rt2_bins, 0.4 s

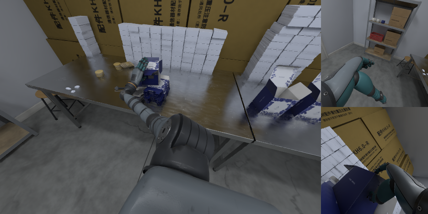R 377 -682 183, -26 -91 -33, 8 -36 93, 77, tips 10 19 122, 23 83 125, 4 139 114, -16 134 108, -35 118 92. L 451 57 309, 46 -60 -66, -81 -58 -3, 96, tips 15 12 123, 21 -106 124, 4 -106 125, -13 -107 122, -28 -104 102. Camera 78 -77 545, 20 -66 -72, -96 -29 0

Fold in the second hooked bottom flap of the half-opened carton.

0 126 137 144 169 120 147 58 131 128 128 125 131 128 128 128 128 128 128 128 128 128 128 128 127 128 128 128 128 0 128 128 128 128 128 128 128 128 128 128 128 128 128 128 128
